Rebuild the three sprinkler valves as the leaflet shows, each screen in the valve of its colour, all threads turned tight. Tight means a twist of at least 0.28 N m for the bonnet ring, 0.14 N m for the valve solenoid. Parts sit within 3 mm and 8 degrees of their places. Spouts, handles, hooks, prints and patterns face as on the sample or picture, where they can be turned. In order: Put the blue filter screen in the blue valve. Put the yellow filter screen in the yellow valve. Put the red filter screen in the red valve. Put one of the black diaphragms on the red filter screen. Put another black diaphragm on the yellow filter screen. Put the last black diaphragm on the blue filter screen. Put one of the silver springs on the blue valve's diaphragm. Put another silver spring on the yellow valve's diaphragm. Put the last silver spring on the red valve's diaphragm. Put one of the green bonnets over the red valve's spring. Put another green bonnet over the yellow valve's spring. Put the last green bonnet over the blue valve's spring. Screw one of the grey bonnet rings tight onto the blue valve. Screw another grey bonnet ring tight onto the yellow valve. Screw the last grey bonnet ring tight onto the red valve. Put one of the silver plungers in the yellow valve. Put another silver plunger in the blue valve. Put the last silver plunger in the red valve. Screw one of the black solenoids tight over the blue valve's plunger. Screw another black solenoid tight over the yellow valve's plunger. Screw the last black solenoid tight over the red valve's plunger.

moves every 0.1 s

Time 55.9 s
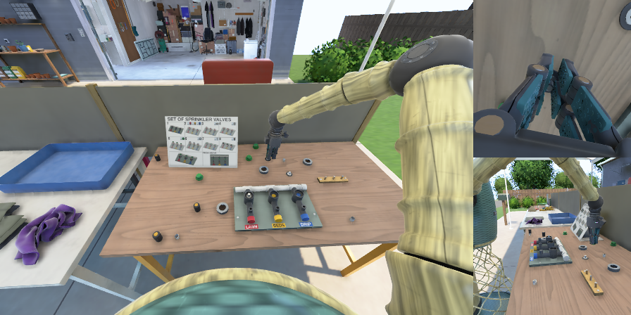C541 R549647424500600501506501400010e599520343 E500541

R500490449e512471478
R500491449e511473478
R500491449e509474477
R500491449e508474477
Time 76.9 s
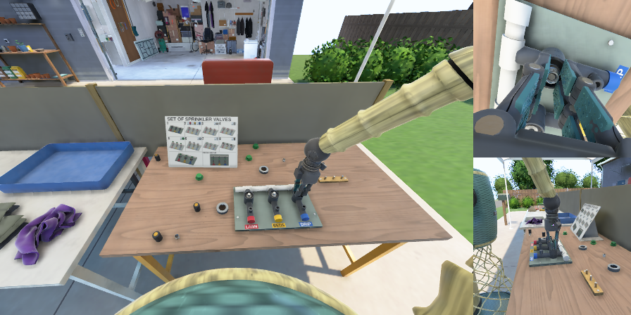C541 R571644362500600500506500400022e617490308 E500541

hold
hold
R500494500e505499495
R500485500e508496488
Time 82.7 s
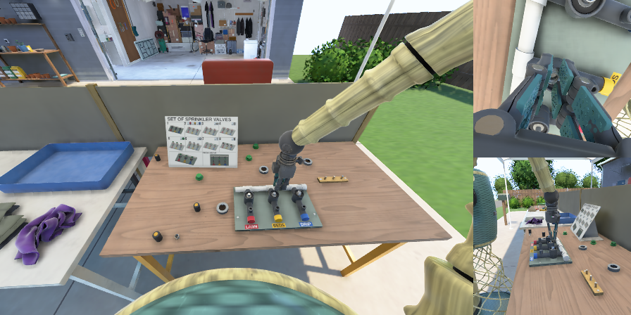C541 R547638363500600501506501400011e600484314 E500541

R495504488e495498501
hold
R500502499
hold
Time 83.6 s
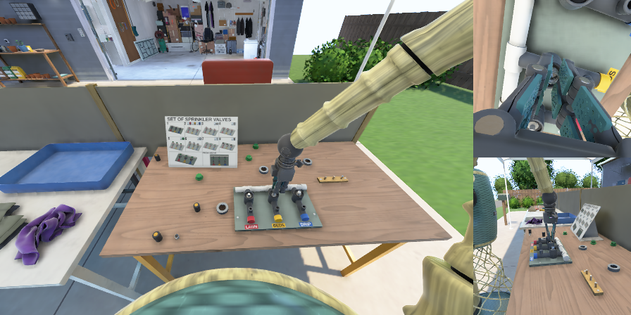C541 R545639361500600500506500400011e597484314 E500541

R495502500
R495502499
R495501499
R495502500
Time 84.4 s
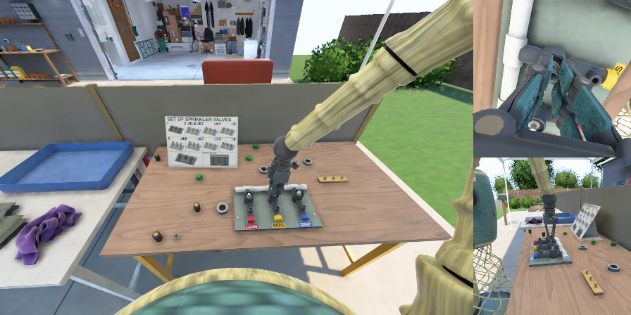C541 R542642360500600500506500400011e593484317 E500541

R500505500
R500505500e500504504
R500505499
R500505499
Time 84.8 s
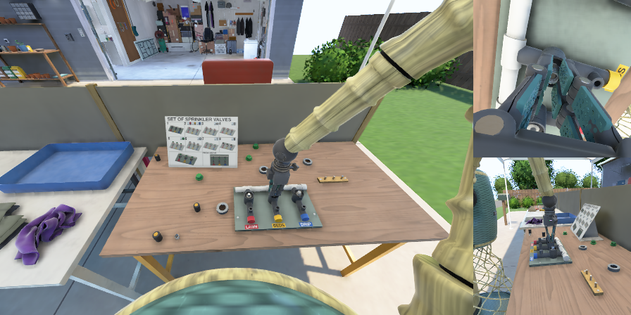C541 R542644360500600500506500400011e592485319 E500541

hold
hold
hold
R500500500500500500511
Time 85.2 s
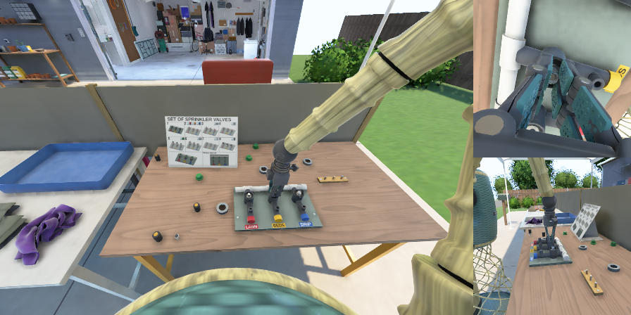C541 R542645360500600500506500400011e592485319 E500541

hold
hold
hold
R500499500
R500491500
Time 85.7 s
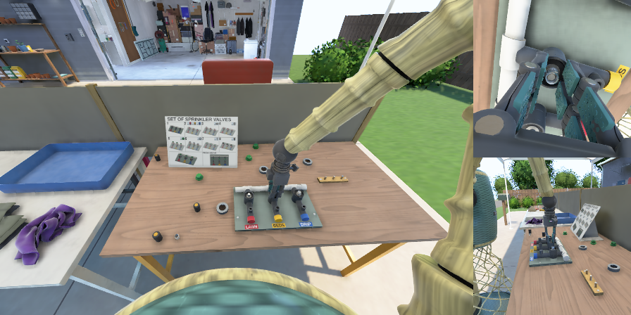C541 R542645360500600500506500400022e592485319 E500541

R497484499500500500522
R486483494500498500500e501492491
R473487489500495500500e489493496
R461494486500494500500e474493503
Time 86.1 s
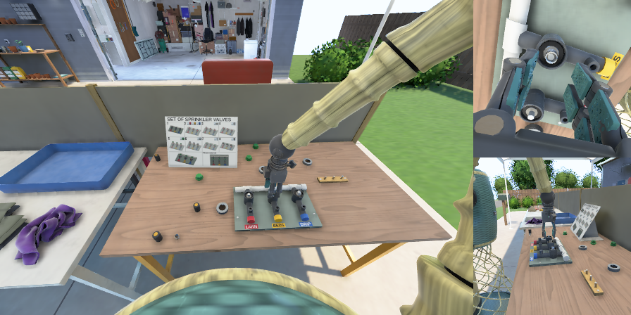C541 R536638358500600500509500400044e591482316 E500541

R455500483500495500500e463494508
R453503481500495500500e459496509
R453504481500494501500
R453505481500494501500
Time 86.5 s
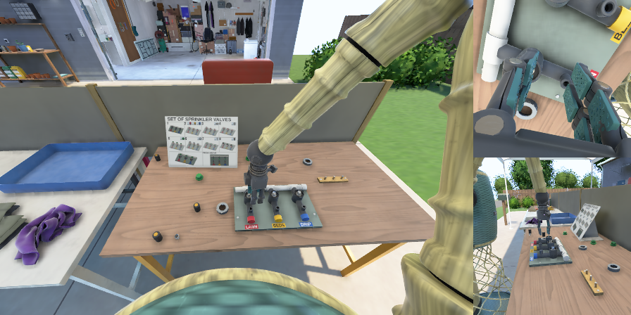C541 R519639351501600501516500401044e573480319 E500541

R453505481500494500500e458501507
R453505481499494500500e461503507
R454505482499495501500e461503505
R454505482500495501500e453500498
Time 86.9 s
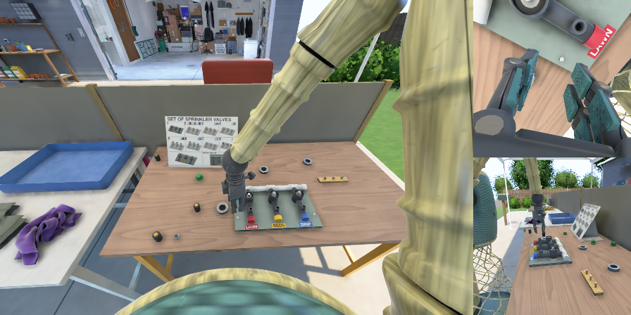C541 R495641341501600500526500403044e553480321 E500541

R453504482500494501500e448498493
R452504481500494501500e453501494
R453505481500495501500e460505498
R454505482500495501500e464508499
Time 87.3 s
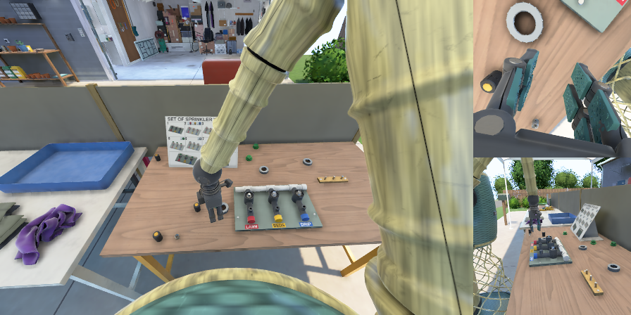C541 R475643333500600500534500406044e532481318 E500541

R454505482500494500500e465509498
R453505482500494500500
R453506482500494501500e470513502
R455509482500495501500e478520512
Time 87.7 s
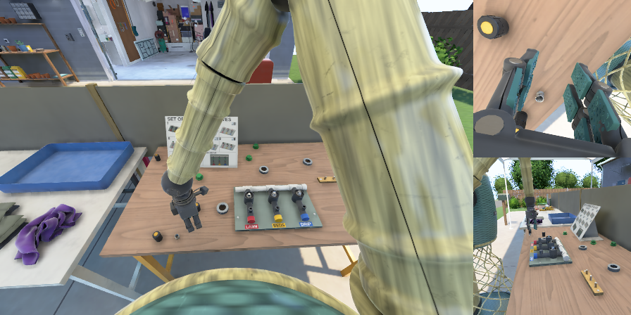C541 R457645326501600501541500409044e516485318 E500541

R460513484499495501500e485527521
R469516488499494501500e490529524
R479516492500494501500e492525520
R490513496e493516511
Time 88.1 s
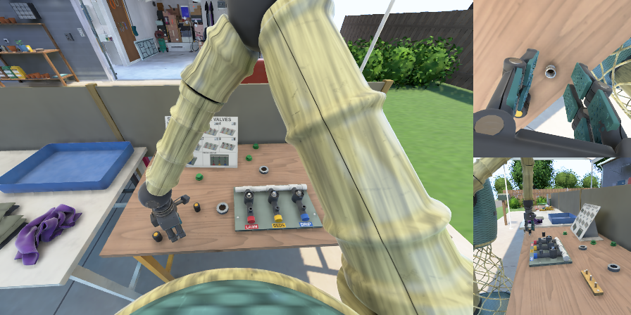C541 R441651319501600500549500413044e510496326 E500541

R497509498e495508504
hold
R500501500
hold
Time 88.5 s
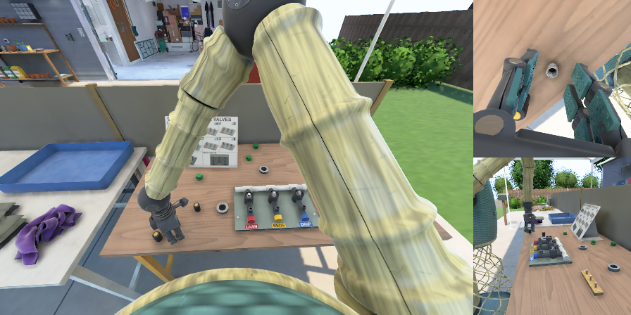C541 R439654319500600500550500413044e509498327 E500541

hold
R499504499e500505504
R498508498e499509508
R499510499e499511509
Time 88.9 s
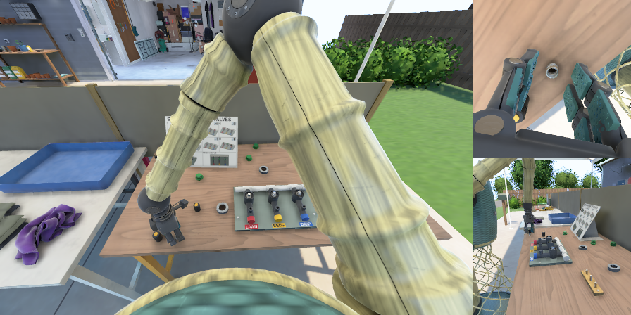C541 R439657318500600500550500413044e509501329 E500541

R499509500500500500484e500510508
R500507499e499508505
R500505500e498503502
Re498501500
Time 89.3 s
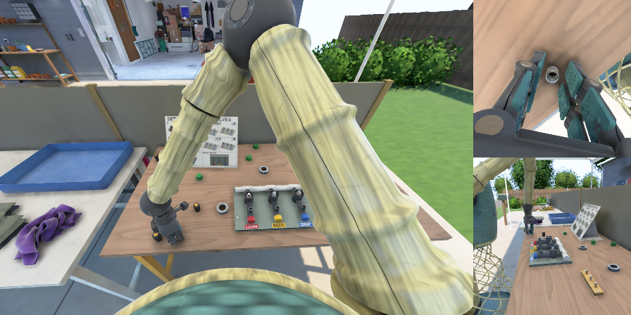C541 R439660318500600500550500413028e508504331 E500541

hold
hold
hold
R500500500500500500481
hold
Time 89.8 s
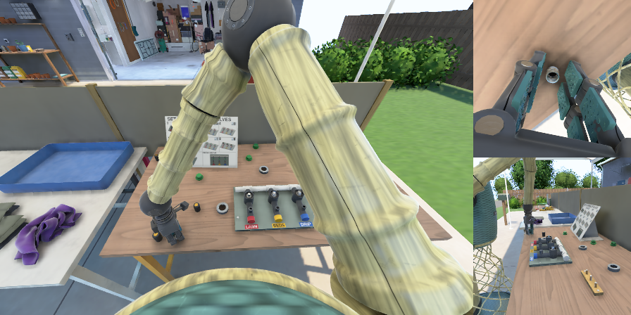C541 R439659318500600500550500413028e508504331 E500541

hold
hold
R500495500
R501487500
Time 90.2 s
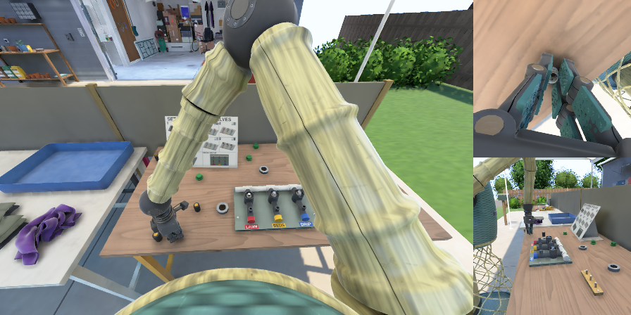C541 R439658318500600500550500414011e509503331 E500541

R507480504
R518477510e532487504
R529479515e542488507
R538484520e546489507
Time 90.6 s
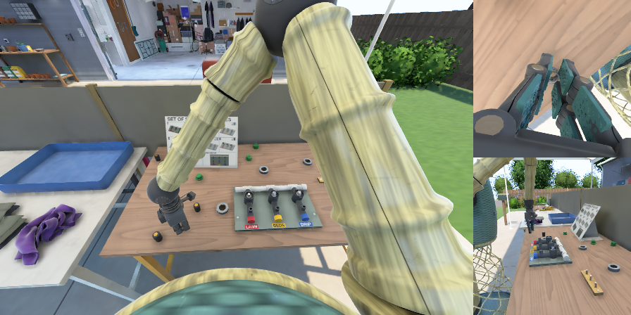C541 R446650322500600500550500413011e521498332 E500541

R542488522e547491506
R542490523e547493505
R543492523e547494504
R543492524e547495502
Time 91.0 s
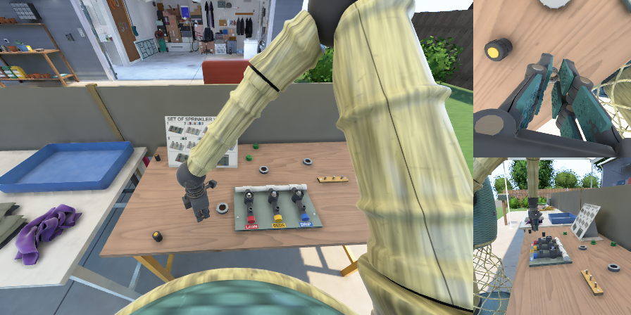C541 R467645333499600500550500413011e542495334 E500541

R543492523e547497501
R543492523
R543492523
R543493523e548501496
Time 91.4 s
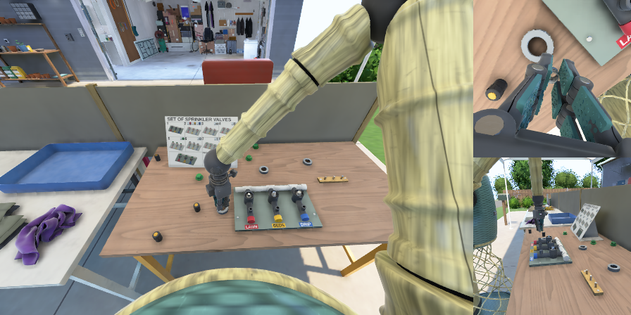C541 R484642342499600500550500414011e563493334 E500541

R543493524e550504496
R543493524e548504494
R542493523e544503492
R540495522e541504491
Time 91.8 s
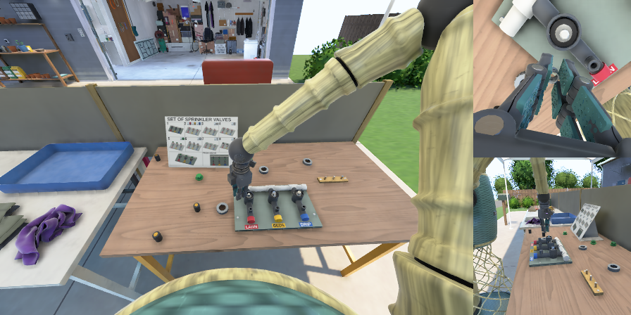C541 R505638354499600500550500413011e585495331 E500541

R536497520
R529501516
R519503511
R510504506
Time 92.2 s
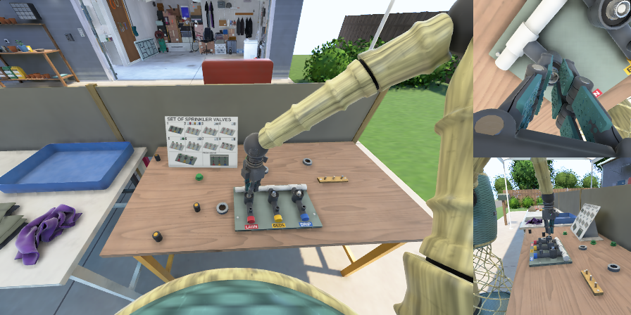C541 R516639360500600500550500413011e597497328 E500541

R504503503
Re502503502
hold
hold
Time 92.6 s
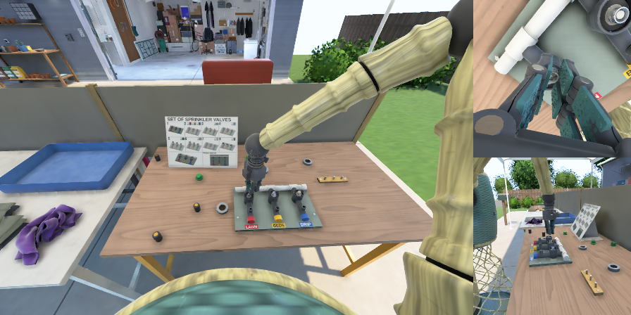C541 R517640361500600500550500413011e598498329 E500541

hold
R498500499
R497501498
R496502497
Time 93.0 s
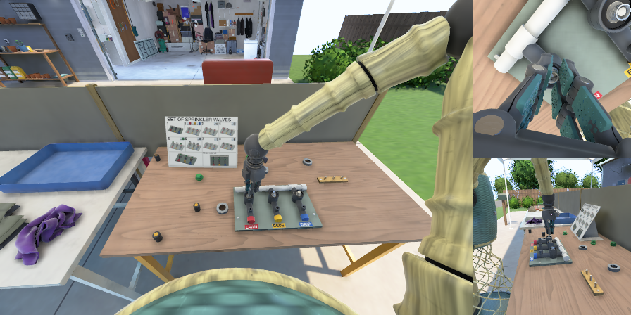C541 R516640360500600500550500413011e597498329 E500541

R495502497
R495501497
R495501497
R496502498
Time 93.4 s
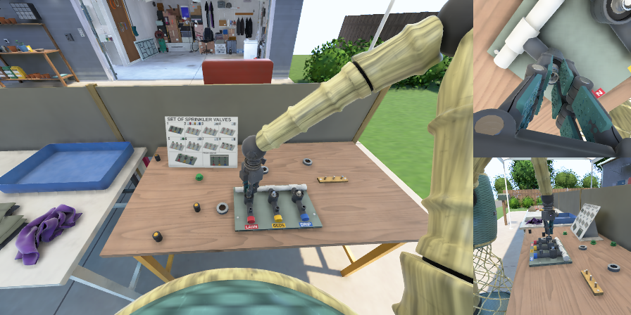C541 R514641359500600500550500413011e594498330 E500541

R497503498
R498504498
R499504499
R500505500
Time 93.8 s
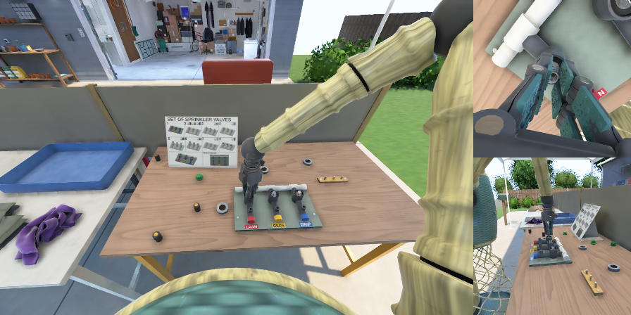C541 R513642359500600500550500413011e592498331 E500541

R500505500
R500505500
R500505500
R500504500
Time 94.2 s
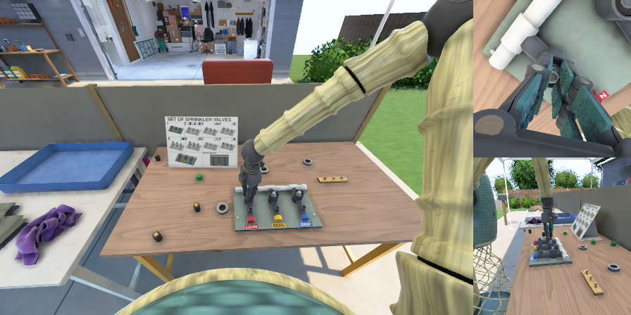C541 R513644359500600500550500413011e591499332 E500541

R500502500
hold
hold
R500500500
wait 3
R500500500500500500511
hold
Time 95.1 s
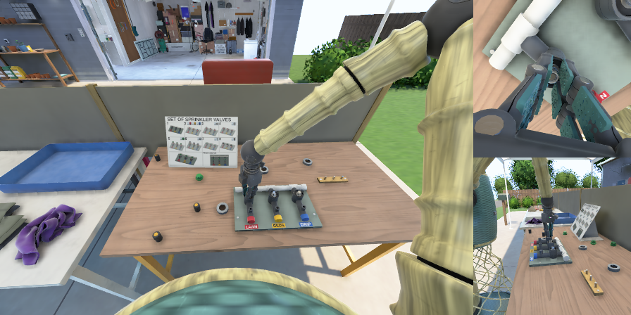C541 R513644359500600500550500413012e591499332 E500541

hold
hold
R500497500
R500490500
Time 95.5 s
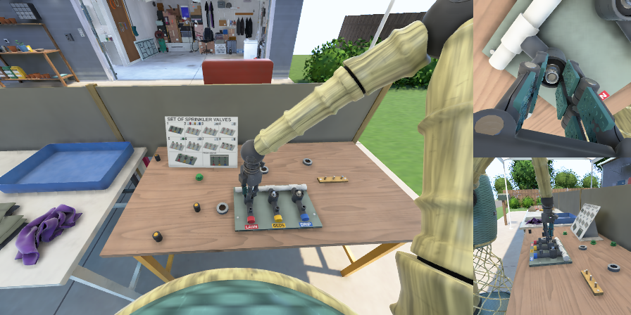C541 R513644359500600500550500413022e591498332 E500541

R495485503500500500533
R484486509e496500502
R472491517e485506510
R463499523e473510517
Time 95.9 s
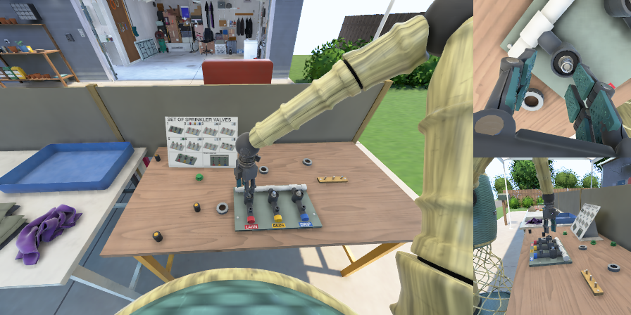C541 R507639363500600500550500413056e589498332 E500541

R459504525e467513520
R458506524e465515520
R458507525e465516519
R458508525e465518518
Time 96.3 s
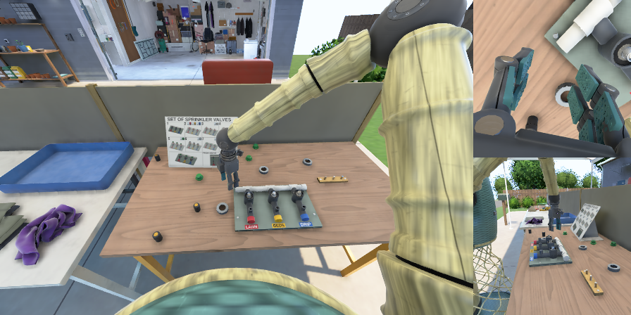C541 R488641373500600500550499413056e574505341 E500541

R458509525e466519517
R458508525e466520516
R458507525e466520514
R458508525e465521513
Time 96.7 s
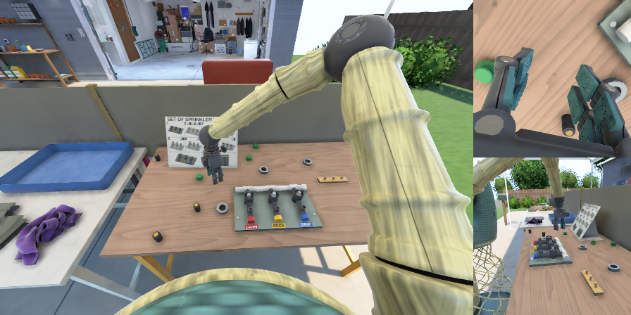C541 R470644384500600499550499413056e559514348 E500541

R459509525e465523512
R460509524e466523510
R464510521e469523509
R472511517
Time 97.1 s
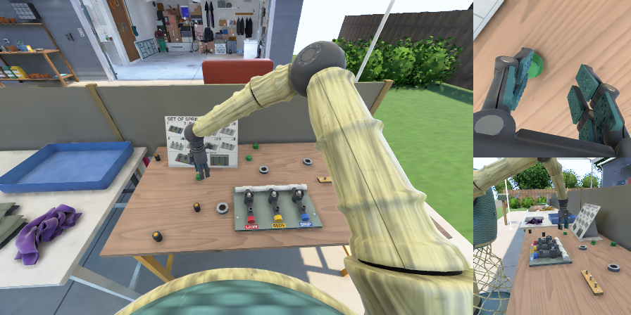C541 R453648394500600499550499413056e544524353 E500541

R481510512
R490508507
R496505503
hold
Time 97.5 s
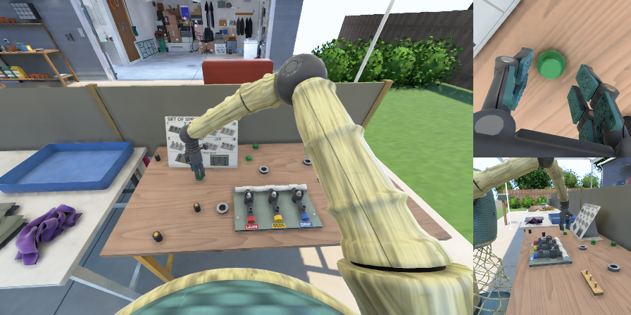C541 R447652398500600499550500413056e538529354 E500541

hold
hold
R501505500
R501510501
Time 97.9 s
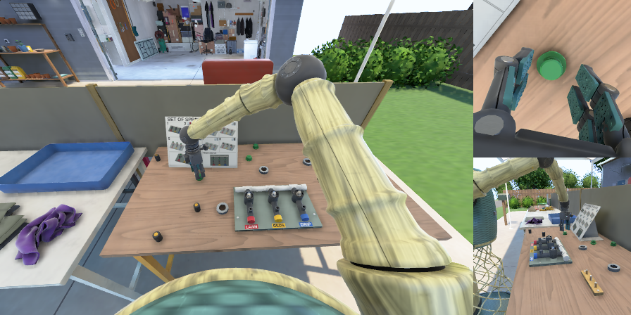C541 R447653398500600500550500413056e538529354 E500541

R500512501
R500511501500500500488e498508503
R500508500e500507503
R500505500
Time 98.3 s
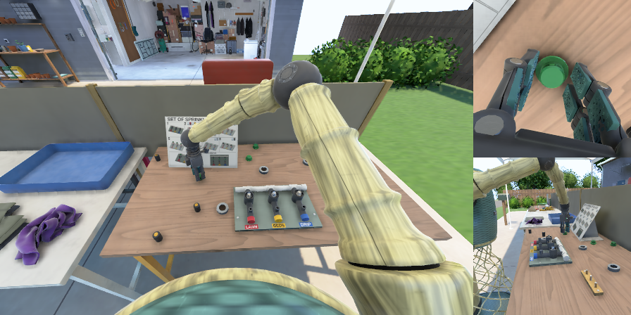C541 R447658398500600500550500413044e537532355 E500541

R500503499
hold
hold
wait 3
R500500500500500500480
